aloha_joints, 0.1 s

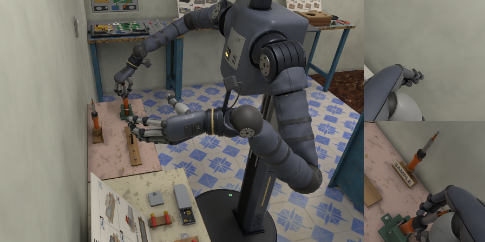R joints 24 71 -48 98 69 -34 -1, 497 -379 134, 0 0 -100, 92 40 0, 17, tips 14 30 124, 25 63 125, 6 63 125, -10 42 56, -22 42 51. L joints -8 36 40 134 74 -58 82, 459 333 494, 55 -83 -5, -82 -55 16, 96, tips 15 12 123, 21 -106 124, 4 -106 125, -13 -107 122, -28 -104 102. Torso joints 841. Base. Camera 531 914 873, -20 -79 -58, -97 22 3
[-0.141, 0.625, 0.706, 2.334, 1.290, -1.020, 1.429, 1.00, 0.015, 0.012, 0.123, 0.021, -0.106, 0.124, 0.004, -0.106, 0.125, -0.013, -0.107, 0.122, -0.028, -0.104, 0.102, 0.415, 1.238, -0.831, 1.713, 1.203, -0.599, -0.010, 0.18, 0.014, 0.030, 0.124, 0.025, 0.063, 0.125, 0.006, 0.063, 0.125, -0.010, 0.042, 0.056, -0.022, 0.042, 0.051, 0.841, 0.000, 0.000, 0.000]

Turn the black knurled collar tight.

[-0.144, 0.623, 0.710, 2.334, 1.294, -1.020, 1.424, 1.00, 0.015, 0.012, 0.123, 0.021, -0.106, 0.124, 0.004, -0.106, 0.125, -0.013, -0.107, 0.122, -0.028, -0.104, 0.102, 0.201, 1.147, -0.573, 1.822, 0.753, -0.777, 0.534, 0.02, 0.019, 0.058, 0.113, 0.022, 0.048, 0.119, 0.006, 0.049, 0.119, -0.010, 0.042, 0.057, -0.021, 0.041, 0.052, 0.842, 0.000, 0.000, 0.000]
